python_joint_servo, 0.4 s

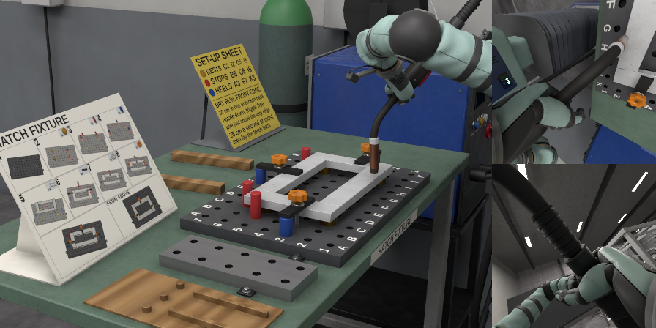R joints 78 57 -63 127 69 27 71, 332 50 382, -56 82 11, 70 40 59, 0, tips 15 17 106, 16 24 78, 4 24 73. L joints 115 71 -101 111 -43 54 0, 453 62 223, 48 -75 -46, 81 16 57, 0, tips 22 -44 99, 16 -32 57, 5 -24 53. Torso joints 251. Base. Camera -225 1660 623, 54 -78 -32, -82 -57 0
right.servo_j([1.365, 0.988, -1.094, 2.208, 1.196, 0.475, 1.240])
right.gripper.move(0.000)
right.move_thumb(0.015, 0.017, 0.106)
right.move_index(0.016, 0.024, 0.078)
right.move_middle(0.004, 0.024, 0.073)
left.servo_j([2.016, 1.237, -1.756, 1.945, -0.758, 0.942, -0.005])
left.gripper.move(0.000)
left.move_thumb(0.022, -0.044, 0.099)
left.move_index(0.016, -0.032, 0.057)
left.move_middle(0.005, -0.024, 0.053)
torso.move(0.251)
base.move(0.000, 0.000, 0.000)

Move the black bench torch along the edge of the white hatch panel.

right.servo_j([1.381, 1.253, -1.172, 2.249, 0.917, 0.696, 1.488])
right.move_thumb(0.015, 0.026, 0.105)
right.move_index(0.015, 0.018, 0.069)
right.move_middle(0.004, 0.020, 0.064)
left.servo_j([2.062, 1.035, -1.748, 1.882, -0.741, 0.820, 0.159])
left.move_thumb(0.022, -0.048, 0.097)
left.move_index(0.014, -0.033, 0.050)
left.move_middle(0.006, -0.027, 0.049)
